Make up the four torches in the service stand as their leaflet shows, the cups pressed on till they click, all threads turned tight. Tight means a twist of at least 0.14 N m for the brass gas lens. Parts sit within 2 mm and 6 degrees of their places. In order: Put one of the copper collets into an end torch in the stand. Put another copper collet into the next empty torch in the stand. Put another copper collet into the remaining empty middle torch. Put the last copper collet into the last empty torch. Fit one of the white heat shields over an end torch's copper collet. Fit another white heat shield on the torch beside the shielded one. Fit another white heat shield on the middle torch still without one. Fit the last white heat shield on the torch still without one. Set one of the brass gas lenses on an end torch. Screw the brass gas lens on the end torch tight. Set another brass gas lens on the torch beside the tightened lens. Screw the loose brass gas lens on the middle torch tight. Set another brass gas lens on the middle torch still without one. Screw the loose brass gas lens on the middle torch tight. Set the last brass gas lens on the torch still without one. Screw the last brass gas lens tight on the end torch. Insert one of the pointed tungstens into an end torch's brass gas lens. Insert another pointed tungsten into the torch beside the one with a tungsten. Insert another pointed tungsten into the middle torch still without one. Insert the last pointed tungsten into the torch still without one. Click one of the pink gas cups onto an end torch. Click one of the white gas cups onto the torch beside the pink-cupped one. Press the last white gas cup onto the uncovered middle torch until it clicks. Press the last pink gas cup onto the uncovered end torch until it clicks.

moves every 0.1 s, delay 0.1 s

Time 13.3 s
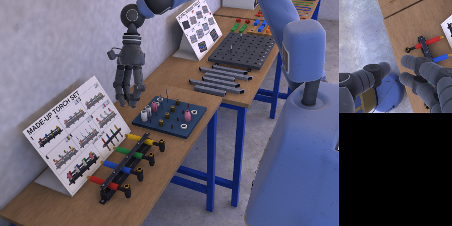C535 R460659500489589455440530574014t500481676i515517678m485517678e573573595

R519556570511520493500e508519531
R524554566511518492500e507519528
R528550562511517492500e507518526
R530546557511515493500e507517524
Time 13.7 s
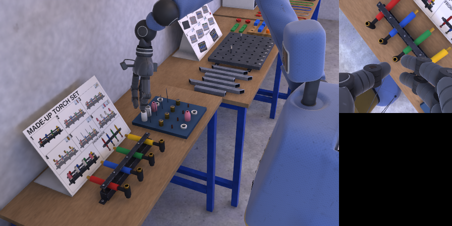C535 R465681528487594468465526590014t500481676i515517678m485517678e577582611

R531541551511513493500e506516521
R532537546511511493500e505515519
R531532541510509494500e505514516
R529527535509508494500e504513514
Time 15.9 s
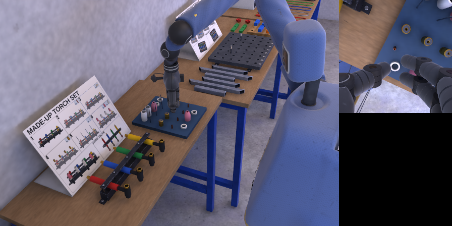C535 R493717574500600500502500600014t500481676i515517678m485517678e583596628

R498529497500501500500
R498534496e484517508
R499529497
R500519498
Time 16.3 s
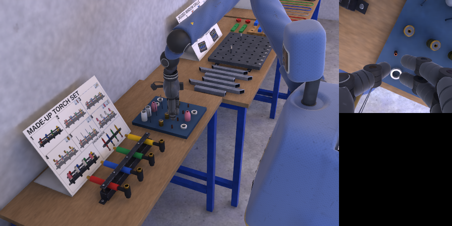C535 R492726573500600500504500600014t500481676i515517678m485517678e577602631

R501509498500501501500
R501504498
hold
hold
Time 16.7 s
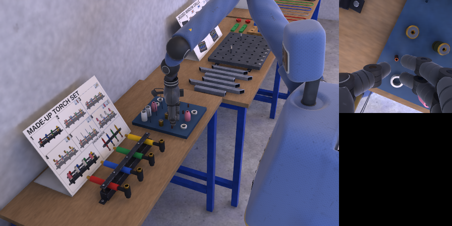C535 R492734573500600500505500600014t500481676i515517678m485517678e574605632

hold
R500506500
R500513501
R500515500
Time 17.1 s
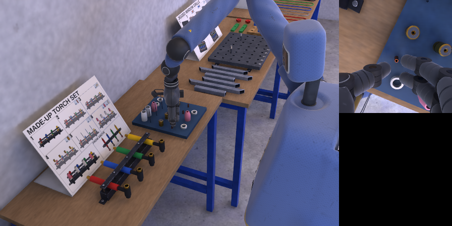C535 R492736573500600500505500600014t500481676i515517678m485517678e574606632

R501511499t500504500i500496500m500496500
R501505498
R500501499501500500500t500504500i500495500m500495500
Rt500504500i500495500m500495500
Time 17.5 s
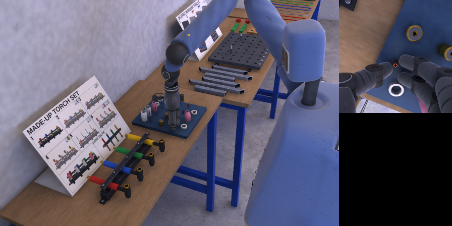C535 R492740573500600500505500600008t500484676i515514678m485514678e572609634

Rt500504500i500495500m500495500
Rt500504500i500495500m500495500
Rt500502500i500495500m500496500
R501499498t500502499i500498499m500499499
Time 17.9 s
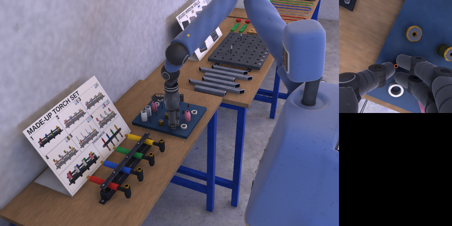C535 R492741574500600500505500600000t500488677i515510679m485509678e571609633

Rt500504498i500497498m500499499
R500498499
R500493499t500505498i500495498m500497499
R500487498e506493498
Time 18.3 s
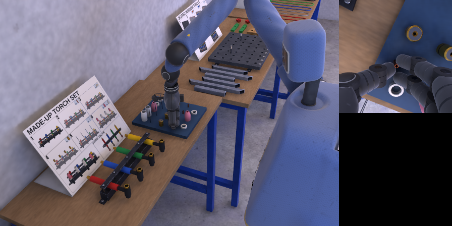C535 R492740574500600500505500600000t500489676i515510678m485508677e571609633

R500482498t500504499e507491497
R499478496m500499500e507490496
R496472490500501500500i500494498e504487492
R492466481500502500500e498483485
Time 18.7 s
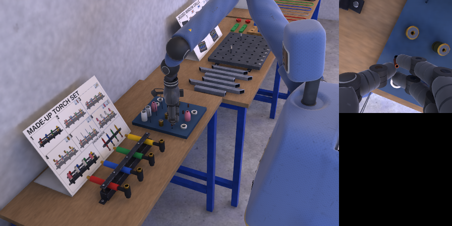C535 R492732573500600500505500600000t500490676i515510678m485505677e574605632

R486471467501504500500e485484479
R481480456501505500500e471487474
R478488450501506500500e464491472
R478492449501506500500e462494471
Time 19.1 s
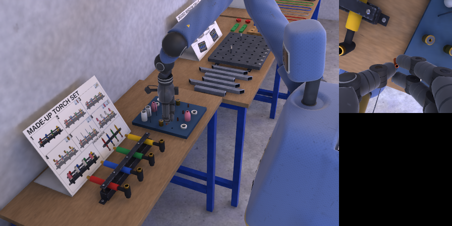C535 R486722558500600502511498599000t500490676i515510678m485505677e568597622

R479494450501506500500e463496470
R479493450501506500500e464496469
R478493449501506501500e465497467
R478493449501506501500e466498466
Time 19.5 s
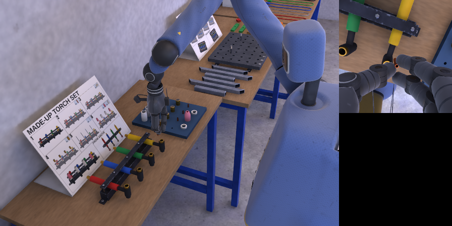C535 R477719537500600504520496598000t500490676i515510678m485505677e552594607

R478493449500506501500e467499465
R478493449500506501500
R479494449501506501500
R479494449501506501500
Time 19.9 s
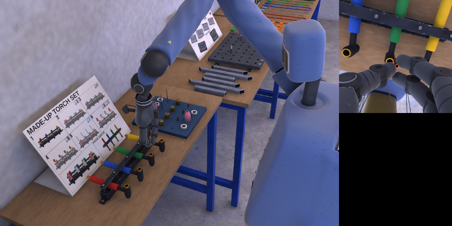C535 R468717515500600505529495596000t500490676i515510678m485505677e538592591

R478493450501506501500
R478493450501506501500e475501456
R479493449501506501500e477501454
R479494449501506501500e478503455
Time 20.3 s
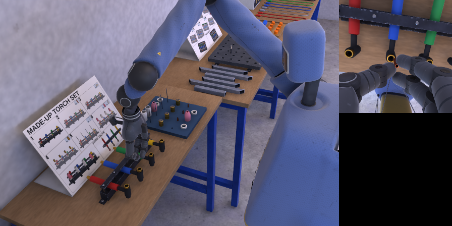C535 R459715494500600507538493592000t500490676i515510678m485505677e527592572

R480497452501505501500
R482502459501505501500
R489510474
R497516489
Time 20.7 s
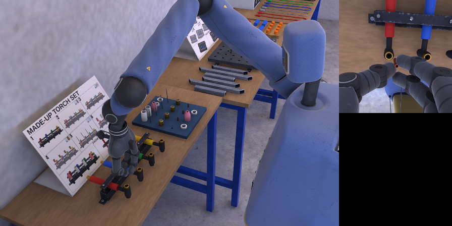C535 R451714475500600509545492589000t500490676i515510678m485505677e518594552

R501514499
R501509501
R501504500
hold
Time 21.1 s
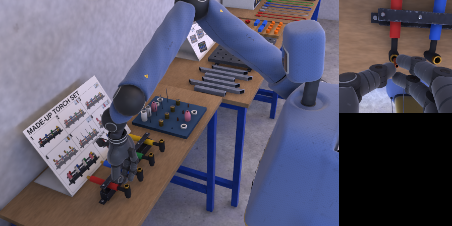C535 R450720474500600509545492589000t500490676i515510678m485505677e515598550

hold
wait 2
R501500500
hold
R501499500
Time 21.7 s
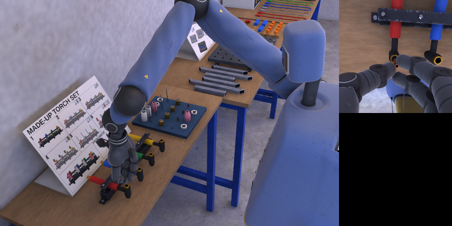C535 R451720474500600508545493589000t500490676i515510678m485505677e515598550

R501499500
hold
hold
R502505499500500499500
R502511498499500498500
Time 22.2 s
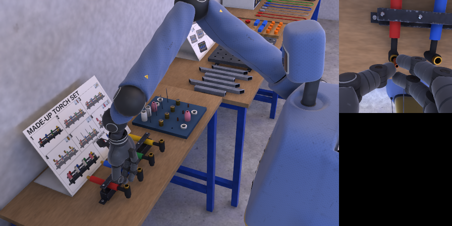C535 R451721474500600508545493589000t500490676i515510678m485505677e515598551

R501513498499500498500
R501510500
R501508500
R501506499
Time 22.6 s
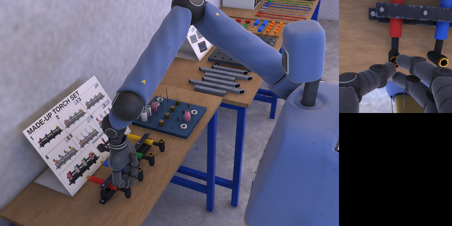C535 R451726474502600508545492589000t500490676i515510678m485505677e512601551

R501503499
hold
hold
Rt500501500i500497499
Rt500501500i500499500
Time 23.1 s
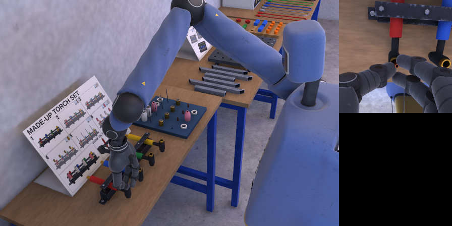C535 R451727474502600508545492589000t500490676i515510679m485505677e511603551

Rt500498500i500502500m500502500
Rt500497500i500503500m500503500
Rt500496499i500504499m500505500
Rt500493500i500506500m500509501
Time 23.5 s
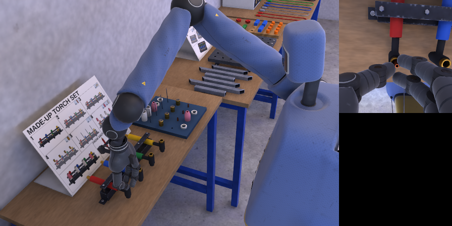C535 R451727474502600507545492589000t500488676i515512679m485507677e511603551

Ri500505500m500509501
Ri500503500
hold
hold
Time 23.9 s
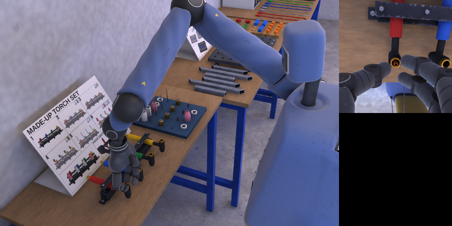C535 R451728474502600507545492589013t500481676i515518679m485516678e511603551

Rm500501500
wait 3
R501495499
R501486499
R502477503
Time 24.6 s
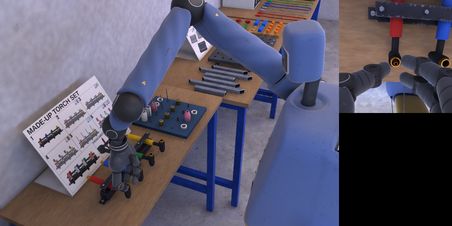C535 R451726474502600507545492589014t500481676i515518678m485517678e512602551

R505471510500498500500
R511476523500495500500
R518489538499492499500e522487534
R522500548499490499500
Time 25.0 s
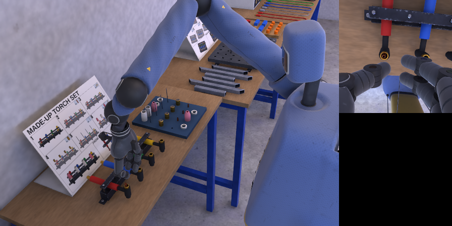C535 R454717481501600507540493591014t500481676i515518678m485517678e518596556

R524503551499489499500
R524504549499488499500
R524504550499489499500
R523504549499489499500
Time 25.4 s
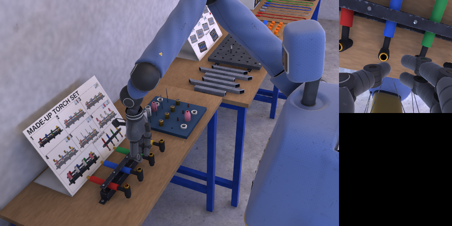C535 R463719503501600506524494597014t500481676i515518678m485517678e528593575

R523503548499489499500e530498539
R522504549500489499500e532497537
R523503549500489499500e532500537
R523504548499489499500e533502537
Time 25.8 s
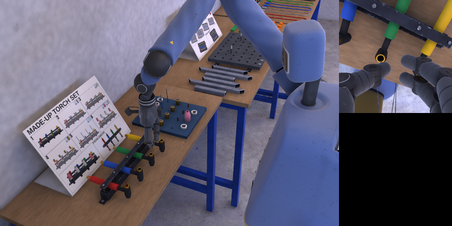C535 R472720525501600504508496600014t500481676i515518678m485517678e541592594

R523504549499489500500
R523504549500489500500
R523503549500489499500
R523504548500489499500e537505530
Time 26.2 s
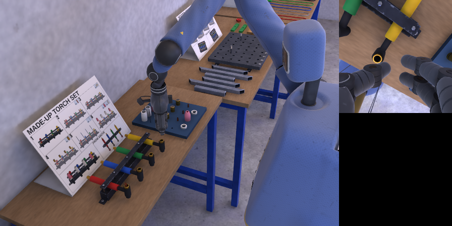C535 R482723547500600502491498600014t500481676i515518678m485517678e556593610

R523504548500489500500e539505528
R523504549500489500500e539507528
R523503549500489500500e540509527
R522503547500490499500e538509524
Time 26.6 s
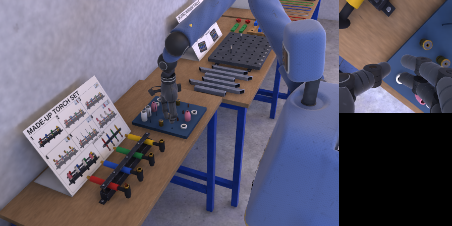C535 R491725568500600501475499597014t500481676i515518678m485517678e573596624

R521503544500490499500e535510521
R516504534500492500500e527509516
R510506521501495500500
R505505510
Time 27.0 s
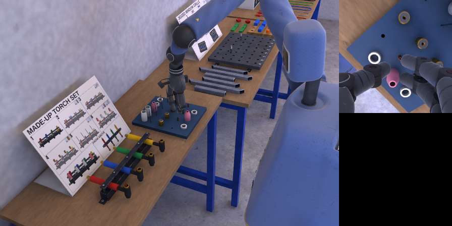C535 R498727586500600499462500593014t500481676i515518678m485517678e588600633

R502503503
R501501500500500500500
hold
hold
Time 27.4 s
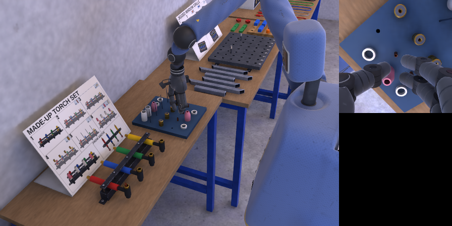C535 R499729588500600500461500592014t500481676i515518678m485517678e590601635

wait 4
R500498498
hold
hold
hold
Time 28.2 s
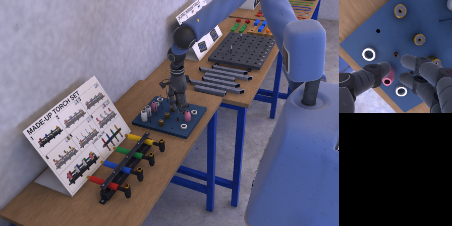C535 R499728588500600500461500592014t500481676i515518678m485517678e590601635

R500507499e495513509
R500515499e492525517
R500522499e491526516
R500523499
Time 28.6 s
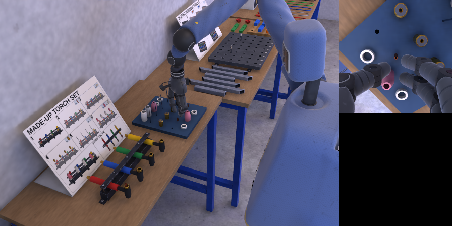C535 R499733588500600500462500592014t500481676i515518678m485517678e588605638

R500518498
R501511498t500504500i500495500m500496500
R501505499t500505500i500494500
R501502499m500496500
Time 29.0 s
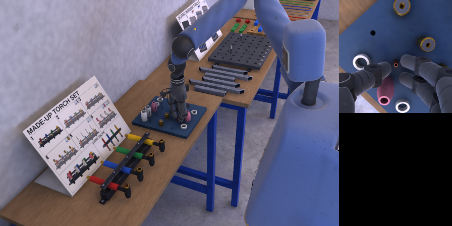C535 R499740588500600500462500592011t500483676i515516678m485516678e585611640

Rt500505500i500494499m500495500
Rt500505500i500494499
Rt500505500i500495500m500495500
Rt500499500i500501500m500495500
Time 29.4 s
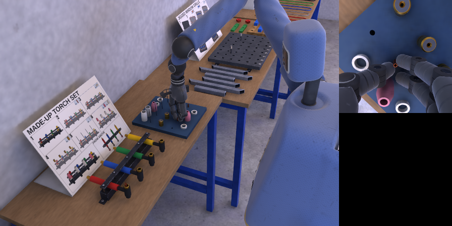C535 R499741588500600500462500592000t500488677i515510678m485511678e584612641

Rt500502498i500498498m500499499
Rt500505498i500496498m500499499
R500498499t500505498
R500493498
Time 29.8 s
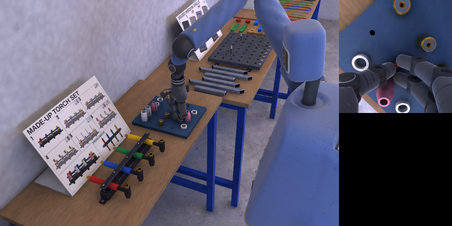C535 R499741588500600500462500592000t500489676i515510678m485508677e584612641

R500487498i500494498m500499500
R500482497
R498479495501501500500
R493477483501504500500e494486488
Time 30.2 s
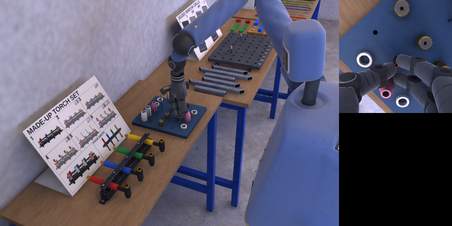C535 R499735587500600500462500592000t500490676i515510678m485507677e586610640

R487476468501508500500e482484483
R482480457501511500500e471485479
R479485451501512500500e464488477
R478489449501513500500e462490475
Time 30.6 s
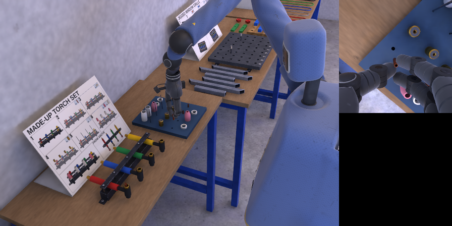C535 R493727573500600502474498596000t500490676i515510678m485507677e579603632

R479489449501514500500e462491473
R479488448501514501500e463492473
R479488448501513501500e464493472
R479488448500513501500e465494470
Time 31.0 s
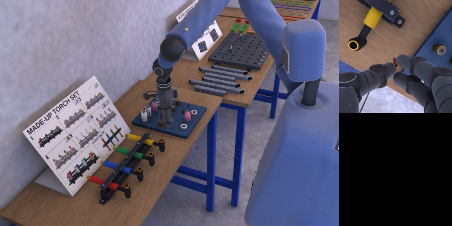C535 R484722552500600504494496600000t500490676i515510678m485507677e563597619

R479489448500513501500e466495468
R479488449501513501500
R479489449501513501500
R478488448501514502500
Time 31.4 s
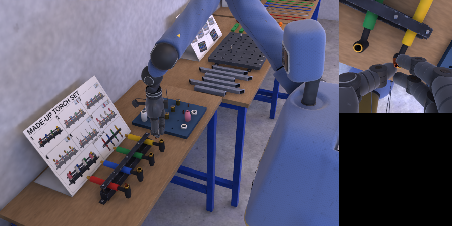C535 R476718530500600506513494599000t500490676i515510678m485507677e548594603

R479489449501514502500e470498462
R479488449501513501500e472497459
R479489449501513501500e473499459
R480496452501512502500e473504462
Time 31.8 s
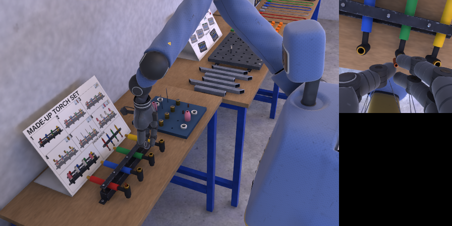C535 R467713508500600508533493594000t500490676i515510678m485507677e535592585

R484504458501510502500e474508468
R490513474500506501500e479511482
R497518490
R501516499
